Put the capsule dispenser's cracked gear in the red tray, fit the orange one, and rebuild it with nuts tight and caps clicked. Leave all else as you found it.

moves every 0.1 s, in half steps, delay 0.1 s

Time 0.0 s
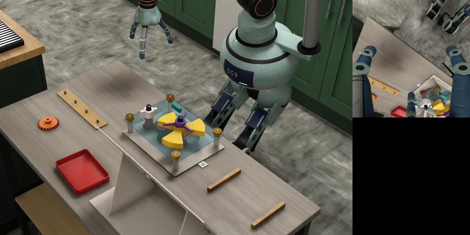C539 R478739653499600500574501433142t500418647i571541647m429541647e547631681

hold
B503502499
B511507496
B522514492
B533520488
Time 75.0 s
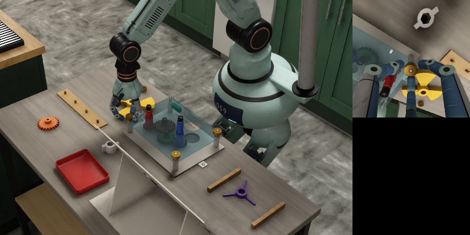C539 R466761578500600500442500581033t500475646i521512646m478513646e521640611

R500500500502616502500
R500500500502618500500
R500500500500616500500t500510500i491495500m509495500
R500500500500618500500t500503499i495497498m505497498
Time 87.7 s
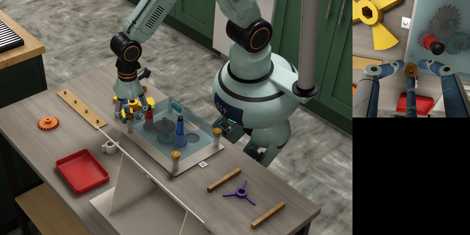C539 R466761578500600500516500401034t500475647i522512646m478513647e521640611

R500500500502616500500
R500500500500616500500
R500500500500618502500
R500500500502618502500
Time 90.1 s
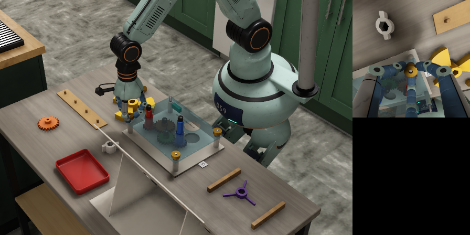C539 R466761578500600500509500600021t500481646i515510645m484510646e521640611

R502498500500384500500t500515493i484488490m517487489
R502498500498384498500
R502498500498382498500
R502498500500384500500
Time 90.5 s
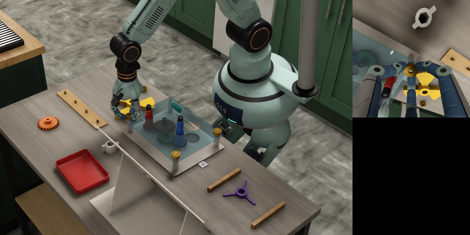C539 R466761578500600500427500569021t500481646i515509645m485509645e521640611

R502498500500384500500
R502498500498382498500
R502498502498382498500
R502498502500382500500
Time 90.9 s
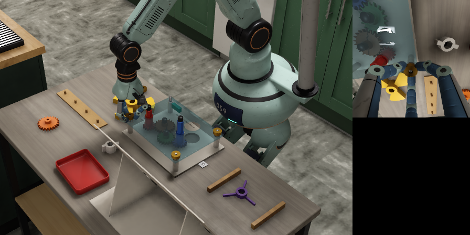C539 R466761578500600500401500487021t500481646i515509645m485509645e521640611

R502498502500384500500
R502498502498384498500
R502498502498382498500
R502498502500382500500
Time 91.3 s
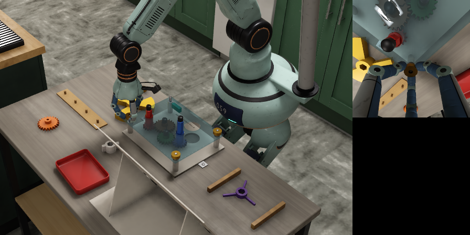C539 R466761577500600500458500409020t500481646i515509645m485509645e521640611

R500498502500384500500i485487490m516486489
R500498504500384500500
R500498504498384500500
R500498502498382500500
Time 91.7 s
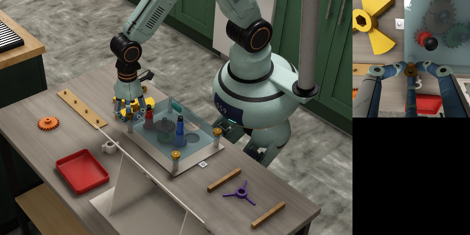C539 R466761577500600500544500410021t500481646i515509645m485509645e521640611

R498498502500382500500
R498498502500382500500
R498498502500382500500
R498498502500382500500
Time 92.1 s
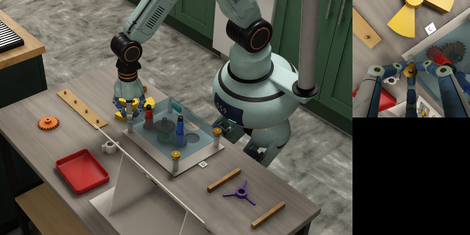C539 R466761578500600500598500478021t500481646i515509645m485509645e521640611

R498498500500410500500
R498498500500458500500
hold
hold
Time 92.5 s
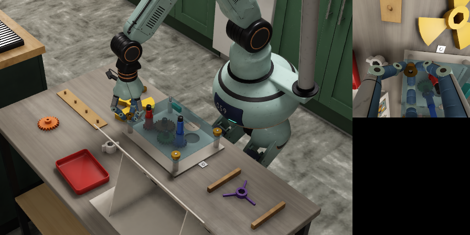C539 R466761578500600500596500529020t500481646i515509645m485509645e521640611

Rt500512494i489490493m512490492
Rt500504498i496496498m504496498
Rt500499500i501500500m499500500
Rt500497500i503501500m498501500
Rt500497500i503501500m498501500
hold
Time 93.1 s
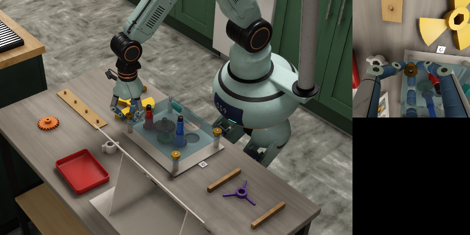C539 R466760578500600500596500530026t500478646i517510646m482511646e521640611

hold
hold
R500500500500508500500
R500500500500548500500
R500500500500592500500
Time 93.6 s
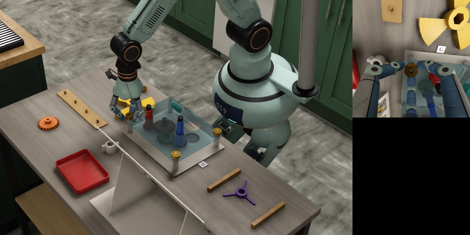C539 R466760578500600500596500527028t500477646i519511646m482511646e521640611

R500500500500614500500
R500500500500616500500i500501500m499501500
R500500500502618500500t500499500i502501500m498501500
R500500500502618500500
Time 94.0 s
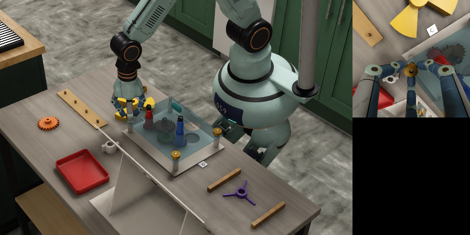C539 R466760578500600500587500451028t500477646i519511646m481511646e521640611

R500500500500616500500i502501501
R500500500500616500500t500499501m499500501
R500500500502616500500
R500500500502618500500i501500500m499500500
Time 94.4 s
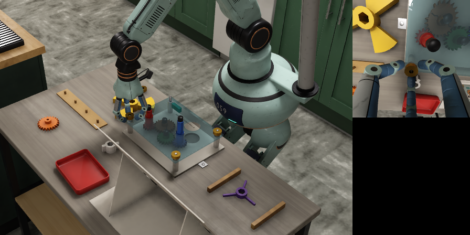C539 R466760578500600500506500400033t500475646i521512646m479512646e521640611

R500500500500618500500
R500500500500618500500
R500500500502616500500
R500500500502616500500
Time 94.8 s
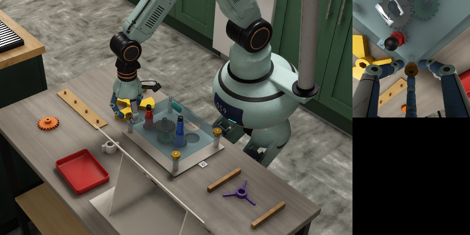C539 R466760578500600500433500425033t500475647i522512646m479512646e521640611

R500500500502616500500
R500500500500618502500
R500500500500618502500
R500500500500616500500
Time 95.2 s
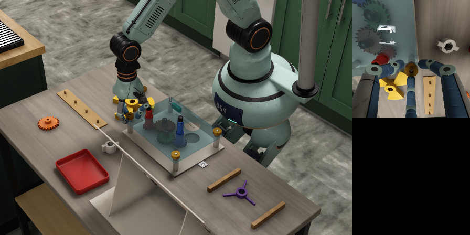C539 R466760578500600500401500516034t500475647i522512646m479512646e521640611

R500500500502618500500
R500500500502616500500
R500500500500618500500
R500500502500618500500
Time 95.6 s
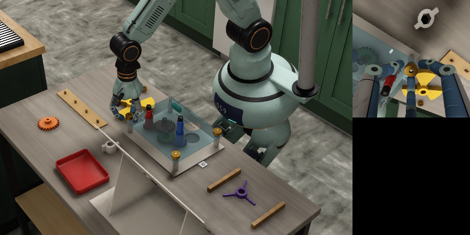C539 R466760578500600500441500580034t500475647i522512646m479512646e521640611

R500500502502616500500
R500500500502618502500t500507499i495498500m504498500
R500500498502616502500t500503500i499500500m501500500
R500500500502608500500t500505498i494497498m506497498
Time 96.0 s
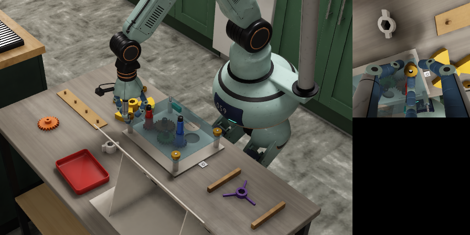C539 R466760578500600500526500597032t500477647i521512646m479512646e521640611

R500500500500566500500t500505500i496498500m504498500
R500500500500516500500t500500501m503498501
R500500500500454500500t500499500i501501501m499500501
R500502500500406500500t500504498i496498498m504497498
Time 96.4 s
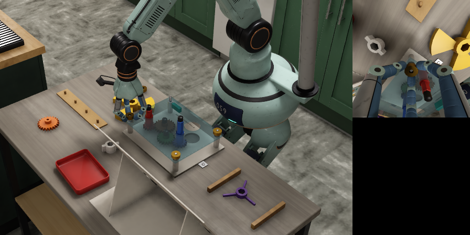C539 R466760578500600500569500573024t500480647i517510646m482511647e521640611

R500500500498388500500t500508496i491494495m510495495
R500500500498386500500t500511495i488492493m513493493
R500500500500384500500
R500498500500382500500t500509496m511494494
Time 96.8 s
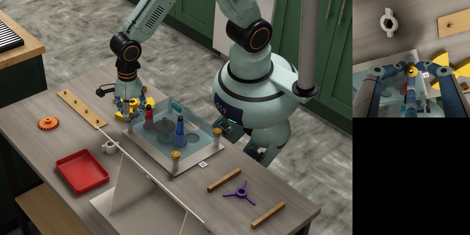C539 R466761578500600500498500600022t500481646i516511646m483509646e521640611

R500498500498382498500
R502498500498382498500
R502498500500382500500i490492494m510494495
R502498500500382500500
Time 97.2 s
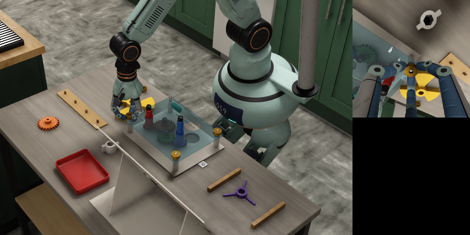C539 R466760578500600500421500561022t500481646i516511645m484509646e521640611

R500498500498384500500
R500498502498384498500
R502498502500382500500
R502498500500382500500
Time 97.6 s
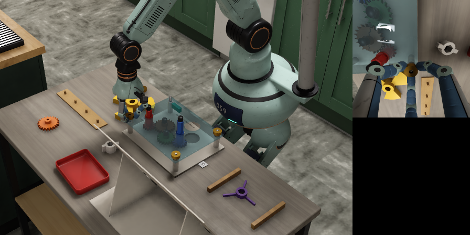C539 R466760578500600500403500477022t500481646i516511645m484509646e521640611

R500498502500382500500
R500500502500384498500
R500500500500382498500
R500500500498384500500
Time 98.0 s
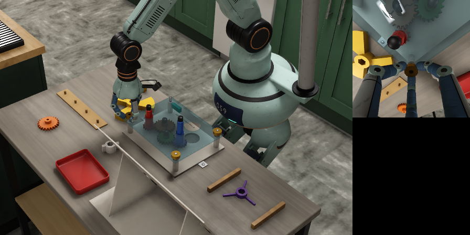C539 R466760578500600500458500409022t500481646i516510645m484510646e521640611

R500500500498384500500
R500498500500384500500
R500500500500384500500
R500500502498384500500
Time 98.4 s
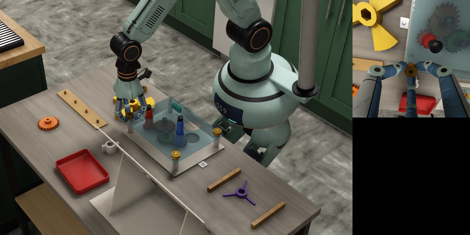C539 R466760578500600500544500410022t500481646i516510645m484510646e521640611

R500500502498384500500
R500498500500382500500
R500498500500382500500
R500500500500392500500t500509496i490492495m509493495
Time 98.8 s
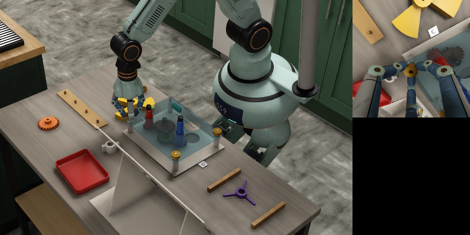C539 R466760578500600500599500489022t500481646i516510645m484510646e521640611

R500498500500434500500
R500496500500476500500
R500494500t500508497i492493496m507494496
R500494500t500506497i494494497m504495497
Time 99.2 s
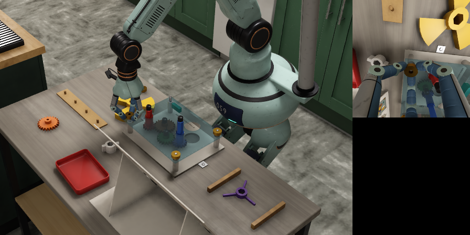C539 R466760578500600500595500530022t500481646i516510645m484509645e522640611

R500496500
hold
hold
R500484500
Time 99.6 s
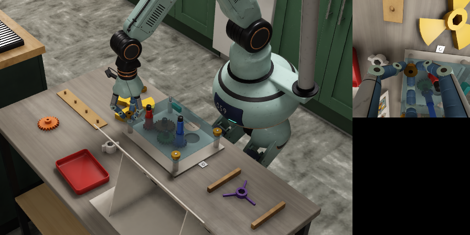C539 R466759578500600500595500530022t500480646i516510646m483509645e522639612

R500468500500506500500
R496464500500532500500
R492470499500560500500
R484486497500574500500t500508497i493494496m506495497
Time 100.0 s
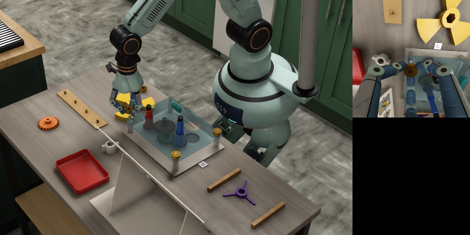C539 R466754578500600500598500519022t500480646i516510645m483509645e524638613

R474502494500580500500t500510496i491493495m508494496
R461518491502588500500i490492495m509494496
R453532489502594500500
R449536488500598500500
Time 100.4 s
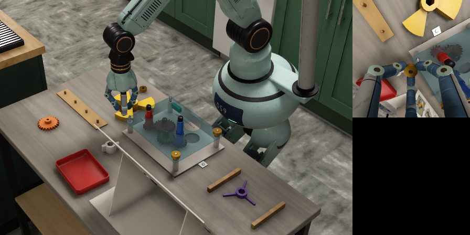C539 R460753577500600500591500459022t500481646i516509645m484509645e521640612

R449536488500600500500
R449536488502602502500
R449536488502600502500
R449536488500600502500
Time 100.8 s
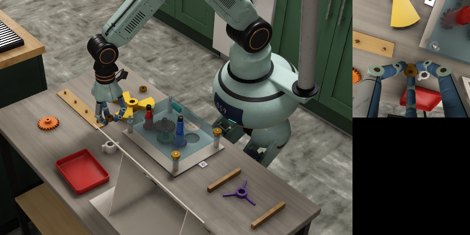C539 R449761574500600501538500408022t500480646i516509645m484509645e511649607

R451538490500596502500
R463544491500574502500
R476548494500548502500
R490538497500524500500
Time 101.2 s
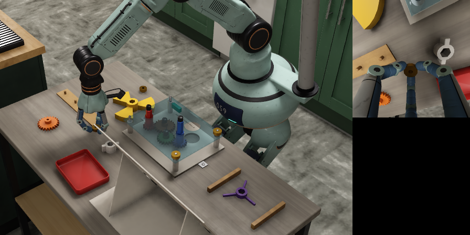C539 R438770572500600501471501404022t500480646i516509646m484509645e502658604

R498526500t500508497i494495497m503496498
R500512502
hold
hold
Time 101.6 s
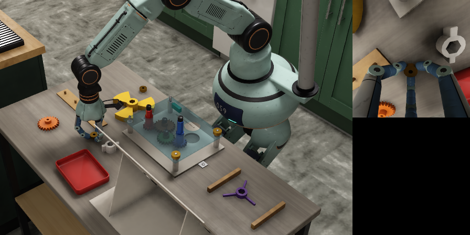C539 R437776571500600500461501408022t500480646i516510646m483509645e499662603

hold
R500502500t500504498i497497498m502498499
Rt500499500i500499500m501500500
Rt500498500i502501500m498501500
Rt500496500i504502500m496502500
Rt500496500m495503500
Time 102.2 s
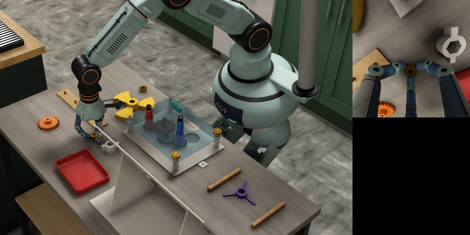C539 R437776572500600500461500408025t500479646i517511646m482510646e499662603

Rt500496500i503502500
Ri503502500
Rt500497500m497501500
Rm497501501
hold
Rt500499501i501500501
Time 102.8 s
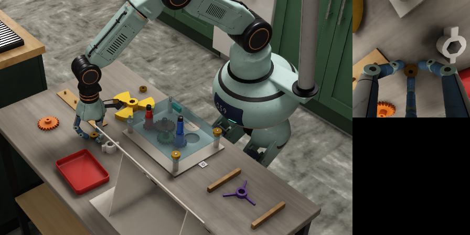C539 R437777572500600500461500408035t500474646i521513646m478512645e499662603

Rt500501500i499499500m501500500
Rt500505499i494496498m506497498
R500494500t500510496i488492494m513494495
R500478500i489493496
R504462496500516500500t500495502i507504503m493504503
R513452493500542502500t500493503i510506504m490505504
